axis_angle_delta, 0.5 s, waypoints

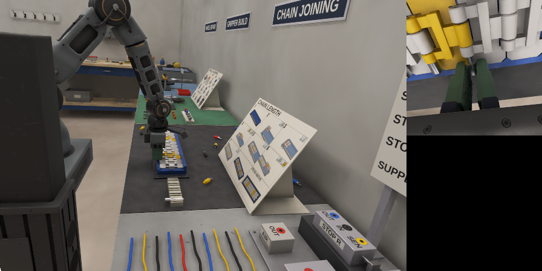R 213 -325 42, -1 0 -100, -100 -3 1, 10. Base. Camera -705 -312 456, 93 -18 -33, -17 -98 8

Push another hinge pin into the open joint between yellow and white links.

position: 0.1 -0.6 0.0; rotation: -0.97 -0.25 -0.03 0.5; gripper: 0.0
